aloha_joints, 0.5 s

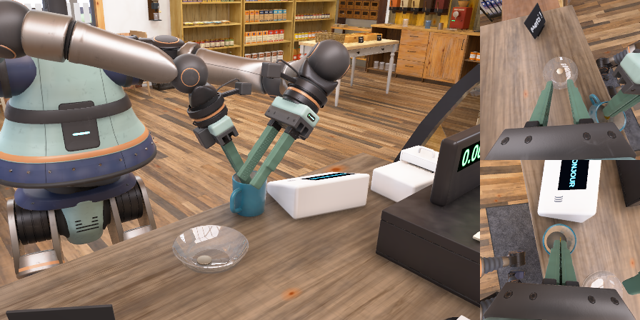R joints 114 -22 -116 63 -52 46 -13, 418 253 956, 12 43 -90, 99 -8 10, 1. L joints 78 46 -59 73 111 -89 120, 532 202 1014, 4 -65 -76, -100 -5 -1, 29. Torso joints 307. Camera 1078 -116 1299, -81 44 -38, 47 88 1
[1.366, 0.809, -1.025, 1.276, 1.933, -1.550, 2.101, 0.36, 1.990, -0.388, -2.019, 1.091, -0.911, 0.804, -0.229, 0.01, 0.307]

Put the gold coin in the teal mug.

[1.366, 0.810, -1.025, 1.277, 1.933, -1.550, 2.100, 0.36, 1.783, -0.414, -1.888, 0.992, -1.209, 0.883, -0.168, 0.00, 0.307]
